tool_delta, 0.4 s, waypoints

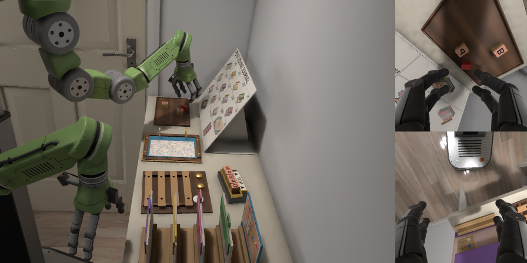R -178 642 555, 0 100 0, 30 0 95, 126, tips 18 -74 147, 18 74 147, -18 74 147, -18 -74 147. L 13 659 1317, 16 97 19, -77 0 63, 46, tips 18 31 146, 18 -31 146, -18 -31 146, -18 31 147. Base. Camera 743, 5 54 84, 100 -8 0

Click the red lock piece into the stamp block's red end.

R500499500i500500500m500500500r500500500 L490515530500499500501t500500500i500500500m500500500r500500500
